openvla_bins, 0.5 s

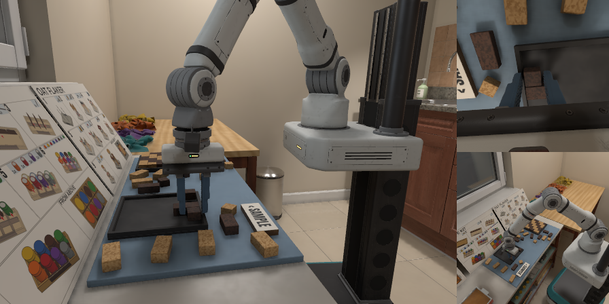R -67 105 574, -1 97 23, -98 3 -20, 31. Camera 278, 1 -97 -23

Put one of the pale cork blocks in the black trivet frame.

141 120 82 129 135 129 73
